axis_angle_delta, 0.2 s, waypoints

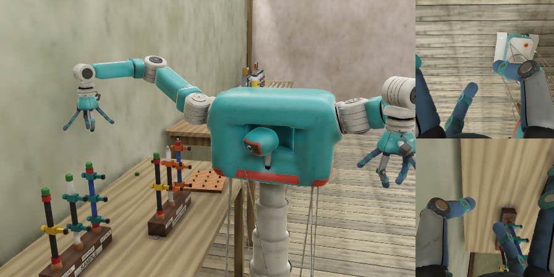R 127 -705 362, 0 0 -100, 59 80 0, 35, tips 0 -24 123, 92 0 112, 0 24 123, -95 0 110. L 389 358 367, 0 0 -100, 75 -66 0, 30, tips 0 22 123, 96 0 109, 0 -22 123, -96 0 108. Base. Camera 1335 239 728, -90 -33 -28, -34 94 -2

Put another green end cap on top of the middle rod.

right position: 0.0 0.1 0.1; rotation: -0.83 0.53 -0.17 0.1; thumb: 0.0 0.0 0.0; index: 0.4 0.0 -0.4; middle: 0.0 0.0 0.0; ring: -0.1 0.0 -0.1
left position: -0.1 0.1 0.0; gripper: 3.1; thumb: 0.0 0.0 0.0; index: 0.0 0.0 0.0; middle: 0.0 0.0 0.0; ring: 0.0 0.0 0.0
base: -5.7 0.4 -5.3
